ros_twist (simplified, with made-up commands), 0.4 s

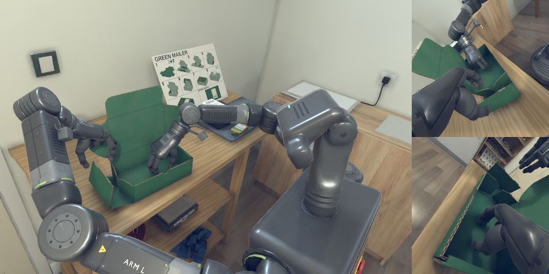R 559 -44 878, 4 1 -100, 16 99 2, 42, tips 15 19 124, 23 75 125, 6 75 125, -10 41 67, -21 39 60. L 599 167 1015, 0 -1 -100, 13 99 -1, 51, tips 15 -13 124, 24 -80 125, 6 -80 125, -10 -41 64, -22 -39 57. Base. Camera 10 451 1531, 50 -66 -56, -75 -65 9

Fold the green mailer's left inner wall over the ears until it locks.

right_twist: {linear: {x: 0.000, y: 0.002, z: 0.000}, angular: {x: 0.00, y: 0.00, z: 0.00}}
right_gripper: {position: 0.042}
right_thumb: {thumb_x: 0.000, thumb_y: 0.000, thumb_z: 0.000}
right_index: {index_x: 0.000, index_y: 0.000, index_z: 0.000}
right_middle: {middle_x: 0.000, middle_y: 0.000, middle_z: 0.000}
right_ring: {ring_x: 0.000, ring_y: 0.000, ring_z: 0.000}
right_little: {little_x: 0.000, little_y: 0.000, little_z: 0.000}
left_twist: {linear: {x: 0.023, y: 0.171, z: 0.001}, angular: {x: -0.30, y: 0.03, z: 0.00}}
left_gripper: {position: 0.052}
left_thumb: {thumb_x: 0.000, thumb_y: 0.000, thumb_z: 0.000}
left_index: {index_x: 0.000, index_y: 0.000, index_z: 0.000}
left_middle: {middle_x: 0.000, middle_y: 0.000, middle_z: 0.000}
left_ring: {ring_x: 0.000, ring_y: 0.000, ring_z: 0.000}
left_little: {little_x: 0.002, little_y: 0.000, little_z: 0.006}
cmd_vel: {linear: {x: 0.000, y: 0.000}, angular: {z: 0.000}}
